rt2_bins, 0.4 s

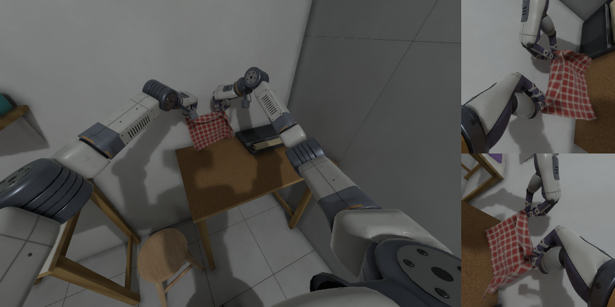R 771 -258 231, 51 1 -86, 44 86 27, 0, tips 15 34 124, 21 47 125, 4 48 126, -13 47 122, -28 49 109. L 770 -123 229, 51 -2 -86, -54 77 -34, 0, tips 16 -40 123, 21 -54 126, 4 -52 124, -12 -48 122, -27 -50 109. Camera 128 -34 520, 71 -31 -63, -40 -92 0

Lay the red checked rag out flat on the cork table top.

0 127 128 123 128 129 128 255 128 128 128 128 128 128 128 128 128 128 128 128 128 128 128 126 128 124 129 130 128 255 128 128 128 128 128 128 128 128 128 128 128 128 128 128 128
